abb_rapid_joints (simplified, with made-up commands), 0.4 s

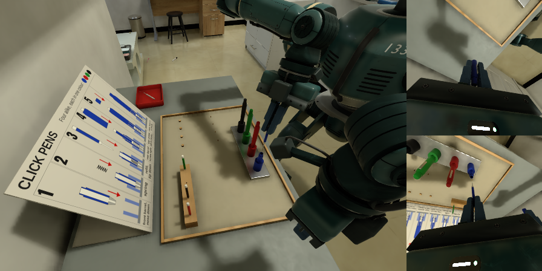R joints 115 17 -95 103 -86 81 -106, 442 9 191, 33 7 -94, -22 98 0, 5. L joints 104 34 -91 75 99 -99 131, 547 203 175, 0 0 -100, -100 0 0, 13. Torso joints 254. Base. Camera 737 210 503, -34 -61 -72, -85 52 -3
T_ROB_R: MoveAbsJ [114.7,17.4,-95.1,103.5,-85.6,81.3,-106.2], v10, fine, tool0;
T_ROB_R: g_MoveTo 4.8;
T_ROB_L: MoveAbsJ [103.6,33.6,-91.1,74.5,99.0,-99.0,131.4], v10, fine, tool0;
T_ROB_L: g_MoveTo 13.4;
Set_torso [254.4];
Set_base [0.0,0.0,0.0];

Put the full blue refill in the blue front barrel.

T_ROB_R: MoveAbsJ [110.4,18.0,-98.5,107.0,-91.4,77.2,-102.6], v150, fine, tool0;
T_ROB_R: g_MoveTo 0.3;
T_ROB_L: g_MoveTo 8.7;
